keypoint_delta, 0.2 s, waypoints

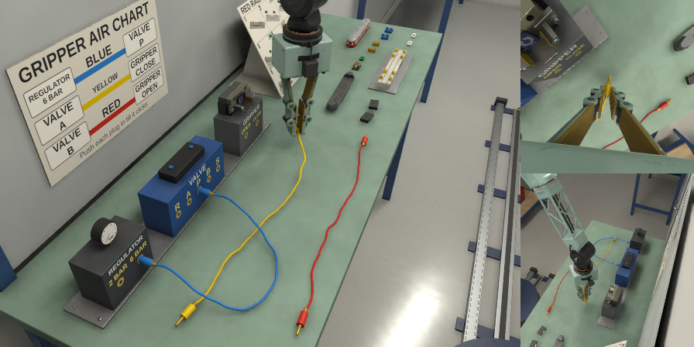R 95 669 998, 0 100 0, 94 0 34, 13. Base. Camera 750, 0 64 77, 100 0 0

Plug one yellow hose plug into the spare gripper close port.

R490500505513500502487500498 B500500500
